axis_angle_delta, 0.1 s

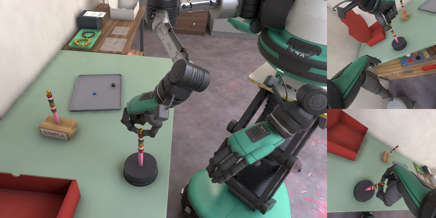R 540 -164 153, 0 0 -100, 40 -92 0, 1, tips 18 35 106, 19 57 108, 7 44 64, -10 42 58, -22 41 52. L 437 52 147, 1 -1 -100, -86 51 -1, 96, tips 15 12 123, 21 -106 124, 4 -106 125, -13 -107 122, -28 -104 102. Camera 829 191 617, -55 -54 -64, -72 69 5

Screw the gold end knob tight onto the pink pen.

right position: 0.0 0.0 0.0; rotation: -0.11 0.92 0.36 0.1; gripper: 0.0; thumb: 0.0 0.1 0.0; middle: 0.0 0.0 -0.1; ring: 0.0 0.0 -0.1; little: 0.0 0.0 -0.1
left position: 0.0 0.0 0.0
